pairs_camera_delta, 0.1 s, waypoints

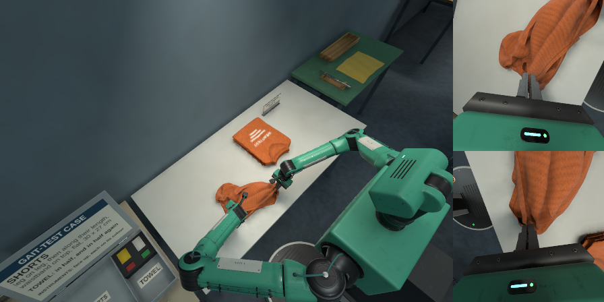R 308 217 1463, -11 60 79, -67 -64 39, 2. L 51 307 1333, 1 8 100, 78 62 -6, 4. Base. Camera 2240, -4 -56 -82

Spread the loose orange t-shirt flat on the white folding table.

R: position x=-2 y=-5 z=-3 rotation rx=+0.1 ry=-0.1 rz=+0.2 grip=-2 | L: position x=+0 y=-1 z=+0 rotation rx=-0.3 ry=-0.6 rz=+0.0 grip=-4 | base forward=+0 left=+0 turn_left=+0.0
